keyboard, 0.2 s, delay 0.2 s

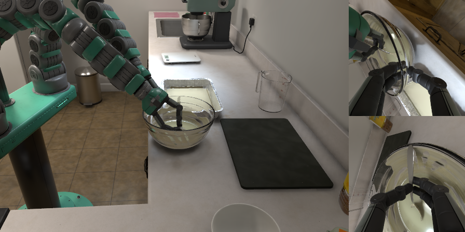R 28 506 808, 75 64 -17, -64 64 -43, 0, tips 0 4 137, 12 16 147, -12 17 148. L -61 501 939, 51 75 -43, -45 66 60, 1, tips 0 8 144, 12 -10 147, -12 -9 146. Camera 597, 1 51 86, 100 -2 0

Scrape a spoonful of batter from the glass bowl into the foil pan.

R> d4 r5 w3 i3 q5 l3 L> x1
